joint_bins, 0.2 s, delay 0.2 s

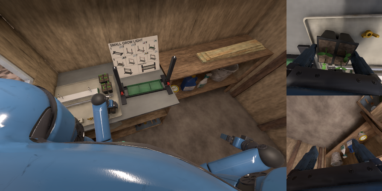R joints 54 -8 131 18 -103 -37, 332 -452 120, 42 -7 -91, 17 98 0, 94. L joints 28 -15 127 2 -97 -6, 356 353 53, 24 10 -97, -36 93 0, 94. Torso joints 682. Base. Camera 95 18 792, 49 14 -86, 27 -96 0

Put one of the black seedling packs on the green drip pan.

128 128 128 128 128 128 255 128 128 128 128 127 128 205 128 128 128 128
